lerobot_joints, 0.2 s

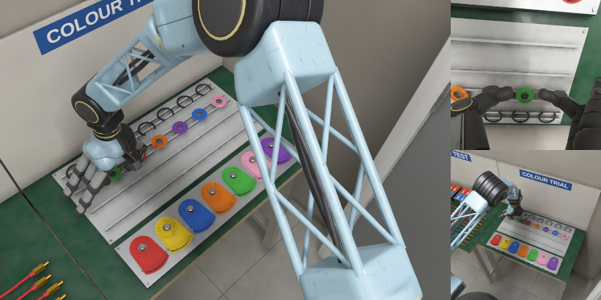R joints 17 58 26 93 -35 37 -72, 771 18 32, -1 3 -100, -14 99 3, 45, tips 0 -35 158, 30 125 157, 0 33 160, -30 122 159. Torso joints 599. Camera 187 172 951, 44 -38 -81, -58 -81 6
{"j1.pos": 17.1, "j2.pos": 58.5, "j3.pos": 25.8, "j4.pos": 93.2, "j5.pos": -35.1, "j6.pos": 37.0, "j7.pos": -71.6, "grip.pos": 29, "thumb_x.pos": 0.0, "thumb_y.pos": -35.0, "thumb_z.pos": 157.7, "index_x.pos": 30.3, "index_y.pos": 124.6, "index_z.pos": 157.0, "middle_x.pos": 0.0, "middle_y.pos": 33.0, "middle_z.pos": 160.4, "ring_x.pos": -30.3, "ring_y.pos": 122.5, "ring_z.pos": 159.0, "t1.pos": 599.2}

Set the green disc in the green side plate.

{"j1.pos": 15.9, "j2.pos": 61.3, "j3.pos": 25.6, "j4.pos": 88.4, "j5.pos": -35.1, "j6.pos": 38.4, "j7.pos": -72.3, "grip.pos": 29, "thumb_x.pos": 0.0, "thumb_y.pos": -35.2, "thumb_z.pos": 157.8, "index_x.pos": 30.3, "index_y.pos": 124.7, "index_z.pos": 156.9, "middle_x.pos": 0.0, "middle_y.pos": 33.1, "middle_z.pos": 160.3, "ring_x.pos": -30.3, "ring_y.pos": 125.4, "ring_z.pos": 156.2, "t1.pos": 599.3}
